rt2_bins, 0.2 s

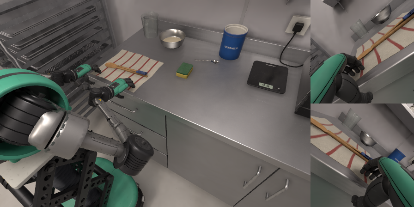R 443 -67 241, 45 -1 -89, 89 0 45, 57, tips 15 12 124, 21 84 125, 4 85 125, -12 82 122, -28 83 109. L 447 159 241, 46 0 -89, -89 0 -46, 58, tips 15 -12 124, 21 -84 125, 4 -85 125, -13 -82 122, -27 -83 109. Base. Camera -8 -597 885, 53 40 -75, 54 -84 -7

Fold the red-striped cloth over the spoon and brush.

0 126 128 129 128 121 127 125 128 129 128 128 128 128 128 127 128 128 126 128 128 126 128 128 128 129 128 121 128 124 128 127 128 128 129 128 128 129 128 128 130 128 128 130 128 128 128 128
